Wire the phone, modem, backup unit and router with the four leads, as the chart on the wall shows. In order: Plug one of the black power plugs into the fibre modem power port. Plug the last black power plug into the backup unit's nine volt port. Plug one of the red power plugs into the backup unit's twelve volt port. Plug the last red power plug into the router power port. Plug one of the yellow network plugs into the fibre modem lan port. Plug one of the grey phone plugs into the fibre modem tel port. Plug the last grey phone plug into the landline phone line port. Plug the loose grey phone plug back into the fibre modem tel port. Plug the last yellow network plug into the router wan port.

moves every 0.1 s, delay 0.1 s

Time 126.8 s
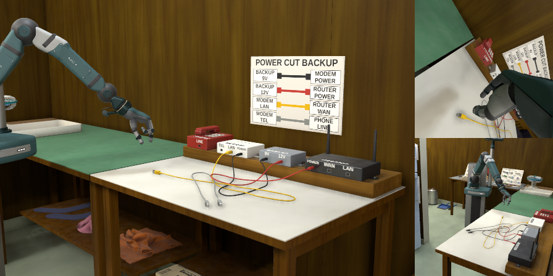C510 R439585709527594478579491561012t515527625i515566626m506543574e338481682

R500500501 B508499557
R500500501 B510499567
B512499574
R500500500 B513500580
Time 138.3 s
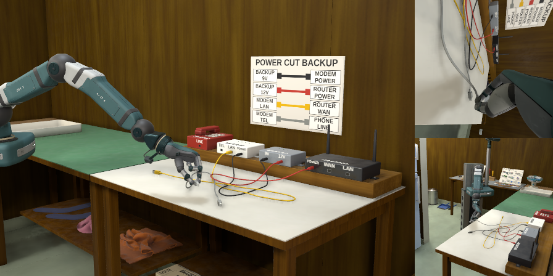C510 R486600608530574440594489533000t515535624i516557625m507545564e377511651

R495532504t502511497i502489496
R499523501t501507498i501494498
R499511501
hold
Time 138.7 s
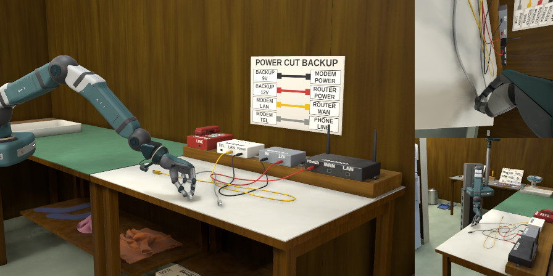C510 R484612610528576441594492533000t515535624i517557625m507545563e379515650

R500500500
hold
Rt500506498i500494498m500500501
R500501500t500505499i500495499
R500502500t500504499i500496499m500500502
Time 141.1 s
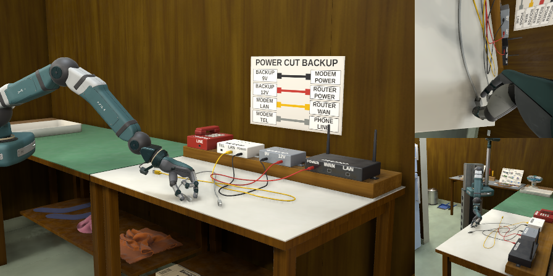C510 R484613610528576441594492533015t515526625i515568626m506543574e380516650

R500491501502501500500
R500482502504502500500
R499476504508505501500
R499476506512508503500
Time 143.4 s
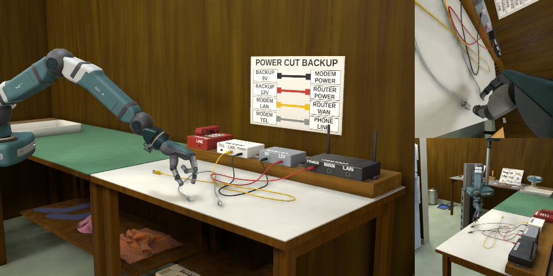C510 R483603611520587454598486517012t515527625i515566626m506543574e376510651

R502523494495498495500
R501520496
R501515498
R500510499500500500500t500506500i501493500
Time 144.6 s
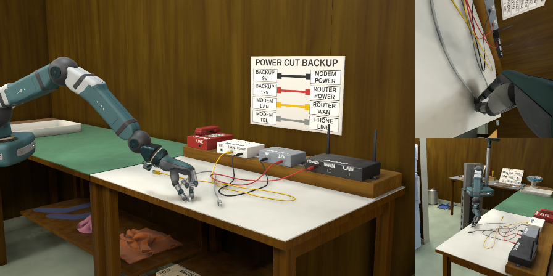C510 R484613609525584451597483519001t514534625i516556627m506543573e379516649

Rm500500497
hold
hold
R500502501495497499500
R499502501490494497500
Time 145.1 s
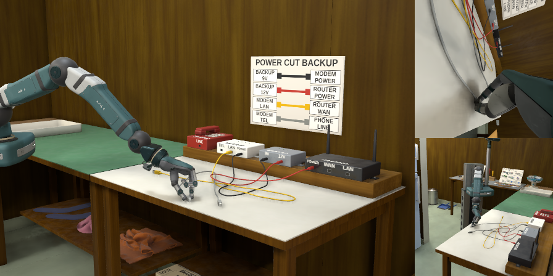C510 R484613609525583450597483519001t514533624i516555627m506543570e379516649

R499503501487493496500
R499503501487493496500
R499503502487493496500
R499503502488494496500
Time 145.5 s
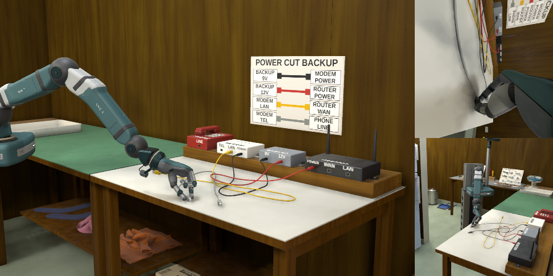C510 R484613609534572440593482532001t515534624i516556627m506543570e380517650

R499502501492496497500
hold
hold
Rt501506499i501493498m500500499
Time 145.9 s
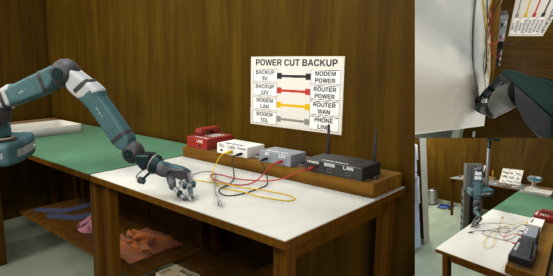C510 R484613609539565435591483538001t515534624i516556627m506543570e380517650

R500500500500500500500t501511497i502488496m500501498
R500498500t502516495i503483493m500500497
R500495500t502514496i503484494m500500497
R501490500t501509497i502490496m500500497
R501485500t501508498i501492497m500500497
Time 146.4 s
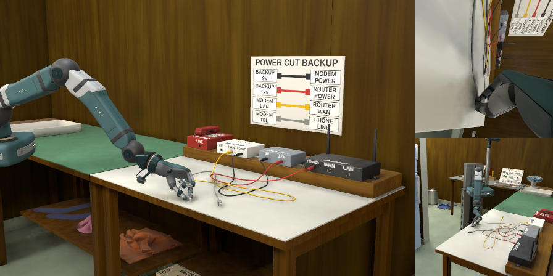C510 R484612609539565435591483538000t514534624i516555626m506544567e379516650

R500477500
R500471500m500501498
R500473500
R500480500
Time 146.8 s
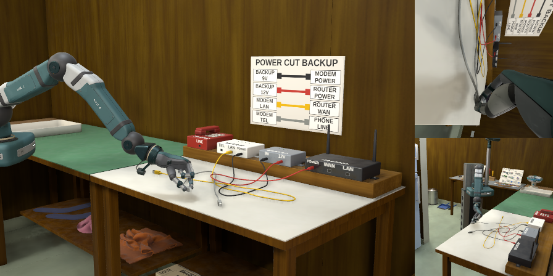C510 R484602609539565435591483538001t514534624i516555626m506544564e376509651

R500489500
hold
hold
hold
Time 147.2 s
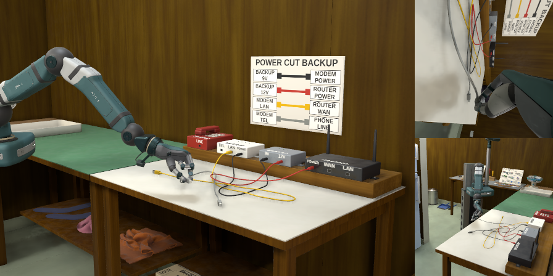C510 R484598610539565435591483538001t514534625i516555626m506545564e375508652

B500500504
B498500514
B497500528
R500499501 B495500543
B494500556
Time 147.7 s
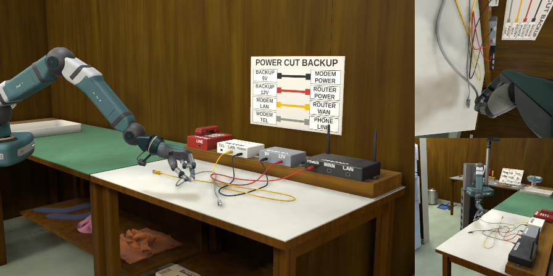C510 R486598620543565437589483542001t514534625i516555626m506545564e376508658

R500500501 B493500566
R500500501 B492499573
R500500501 B492499576
B492499576
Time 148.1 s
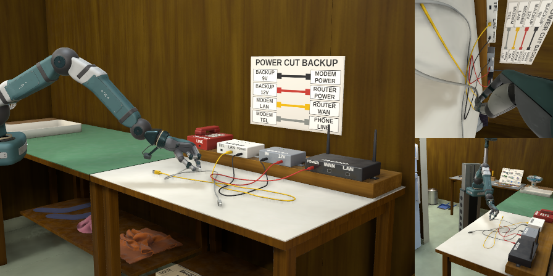C510 R490599658554565447579483559001t514534625i516555626m506545564e374508675

B492499572
R500500500500500500500 B492500566
B494500557
B495500546
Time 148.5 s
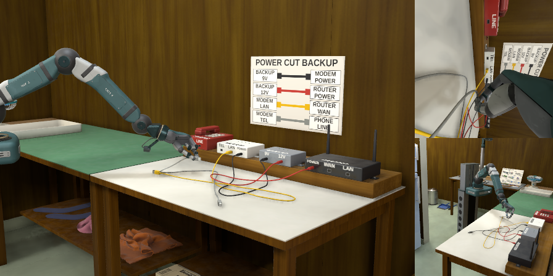C510 R486598698564565458566483574001t514534625i516555626m506545564e369508690

R501501500 B497500531
R500500499 B498500515
R501500498 B500500496
B500500476
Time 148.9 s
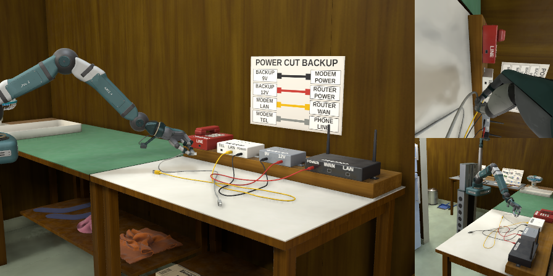C510 R482598713567565463560483578001t514534625i516555626m506545564e368508694

R500500499 B500500459
R500500499 B500500453
B500500459
B500500475
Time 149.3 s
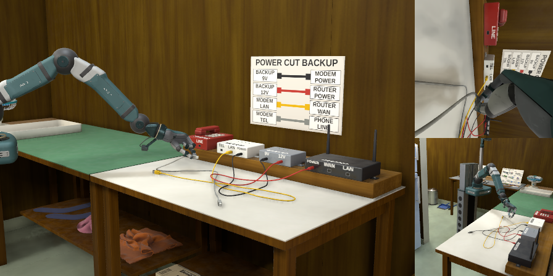C510 R486598690562565456568483571001t514534625i516555626m506545564e370508684

hold
R499500501
R500500501
hold
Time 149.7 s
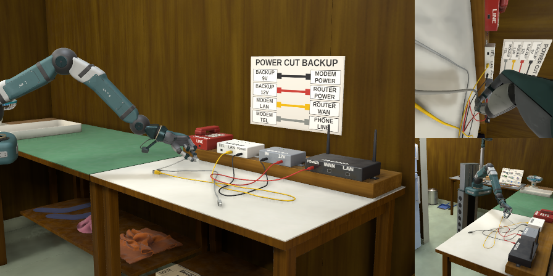C510 R486598685561565454570483569001t514534625i516555626m506545564e370508682

hold
R501500503494497501500
R501501506488493502500
R502502509483490502500
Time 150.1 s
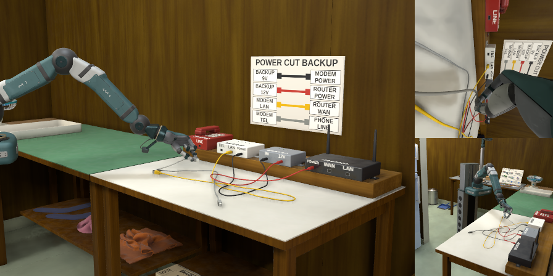C510 R487598685562563453568487572001t514534625i516555626m506545564e370508683

R502503511479487502500
R503503512476485503500
R503503513474483503500
R503503513473483503500t501511497i502491497
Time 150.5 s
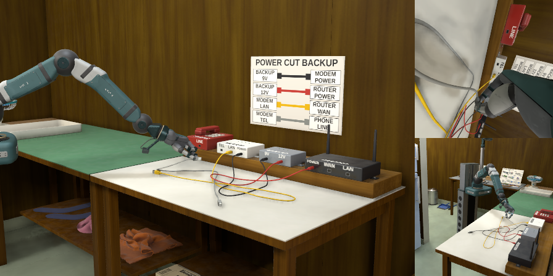C510 R488599690569550448553514584001t514534625i516555626m506545564e371510686

R503503513474482502500t501512496i502489496m500500499
R503503513474482502500t501514496i502487496
R503503513474481502500t501515495i502486495
R503503512474481502500t502516495i503484494
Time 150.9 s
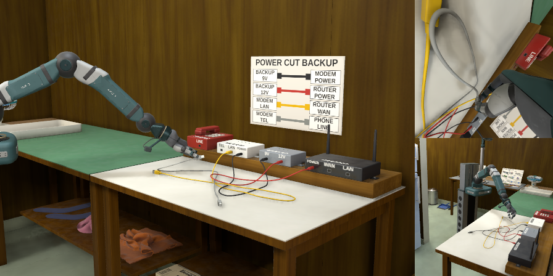C510 R490599695582532452530548583000t514535624i516555626m506545563e372512689

R503503511475481502500t502516494i503483493
R503503511475481502500
R504502512475480502500
R505502512476480502500
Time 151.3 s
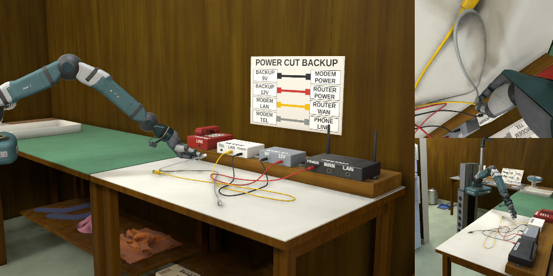C510 R491600701592520467507576565000t514535624i516555626m506545563e372514691

R505503512476479502500
R506503512476479501500
R508502512477479501500
R510503513480481501500
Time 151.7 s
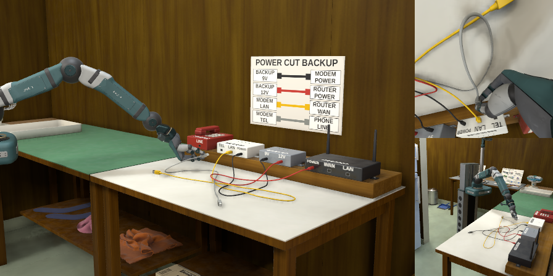C510 R494601707599514490490593535000t514535624i516555626m506545563e374517692

R512503513484484501500t503515495i503485494
R512504512488488501500t502510497i502490496
R510503510492492500500t501508498i501492497
R506502507496496500500t501508498
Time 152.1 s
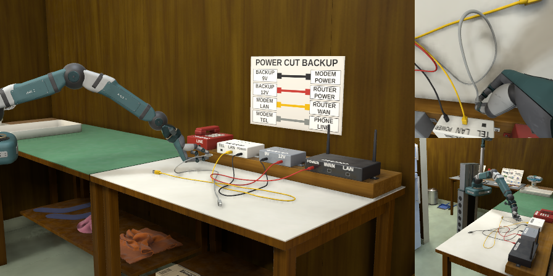C510 R499603712598515508484598511000t514535624i517555626m506545563e376524694

hold
R500500500500500500500
hold
hold
